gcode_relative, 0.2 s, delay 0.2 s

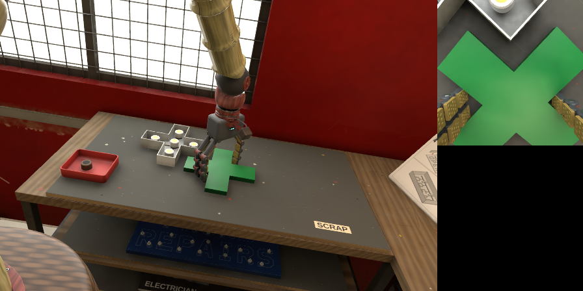R 592 -328 22, 0 0 -100, 62 -78 0, 115. Camera -134 -265 546, 85 -6 -52, 1 -99 13

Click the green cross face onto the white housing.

G91 G1 X0.4 Y0.1 Z3.9 A0.0 B0.0 C0.0 S105.5
